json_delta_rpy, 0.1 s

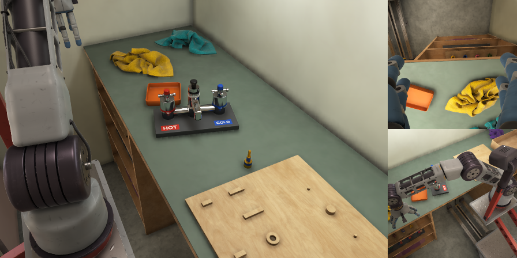R 433 679 234, 0 -1 -100, 2 100 -1, 126, tips 18 -74 147, 18 74 147, -18 74 147, -18 -74 147. Base. Camera 347 -484 690, 34 69 -64, 90 -44 -1

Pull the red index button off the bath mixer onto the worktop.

{"arm": {"position": {"x": 9.4, "y": -8.5, "z": -0.3}, "rotation": {"roll": 0.0, "pitch": 0.0, "yaw": -1.9}, "grip": 0.96, "thumb": {"thumb_x": 0.0, "thumb_y": 3.3, "thumb_z": 0.0}, "index": {"index_x": 0.0, "index_y": -3.6, "index_z": 0.0}, "middle": {"middle_x": 0.0, "middle_y": -3.6, "middle_z": 0.0}, "ring": {"ring_x": 0.0, "ring_y": 3.6, "ring_z": 0.0}}}
